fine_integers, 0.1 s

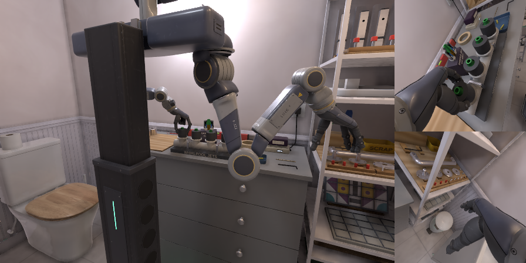R 209 -565 188, 0 1 -100, 50 -87 -1, 96, tips 15 -12 123, 21 106 124, 4 106 125, -13 107 122, -28 104 102. L 416 132 121, -1 1 -100, -82 57 1, 45, tips 16 -16 124, 24 -76 125, 6 -76 125, -10 -40 62, -21 -40 56. Base. Camera -524 -485 388, 85 47 -24, 48 -88 -1
20893,-56496,18828,-30267,-8120,-16,9600,1495,-1204,12306,2111,10564,12424,395,10633,12532,-1254,10668,12163,-2815,10436,10223,41595,13239,12099,-14520,27853,190,4519,1611,-1595,12431,2380,-7629,12526,624,-7598,12513,-997,-4033,6172,-2083,-3962,5594,0,0,0

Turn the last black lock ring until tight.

20925,-56520,18802,-30269,-8121,-2,9600,1492,-1201,12307,2112,10562,12425,393,10631,12533,-1256,10666,12164,-2816,10434,10224,41629,13316,12103,-10006,29817,55,3019,1552,-2995,12226,2282,-6756,12423,628,-6762,12312,-997,-4031,5873,-2080,-3954,5386,6,4,4
